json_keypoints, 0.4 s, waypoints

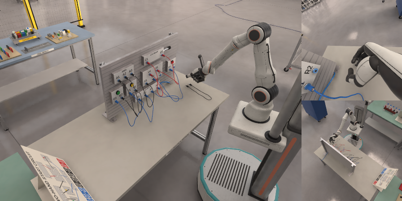R 630 -224 118, 78 13 -61, -15 -91 -39, 10, tips 24 44 155, 25 89 157, 9 61 105, -14 57 94, -30 55 84. Base. Camera 130 1257 1093, 39 -68 -63, -86 -51 1
{"arm": {"points": [536.5, -239.7, 191.8, 632.3, -210.5, 124.0, 627.8, -237.6, 112.5], "thumb": [24.3, 44.3, 154.8], "index": [25.0, 89.3, 156.9], "middle": [8.8, 61.5, 104.8], "ring": [-14.0, 56.9, 94.0], "little": [-30.3, 55.2, 84.4]}, "base": [0.0, 0.0, 0.000]}

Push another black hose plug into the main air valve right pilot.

{"arm": {"points": [526.7, -205.4, 170.7, 606.5, -220.2, 81.0, 592.4, -246.4, 77.8], "thumb": [23.9, 44.6, 154.8], "index": [24.9, 88.5, 156.7], "middle": [8.7, 61.9, 104.7], "ring": [-14.1, 57.1, 93.9], "little": [-30.7, 55.9, 83.8]}, "base": [0.2, -0.1, 0.000]}
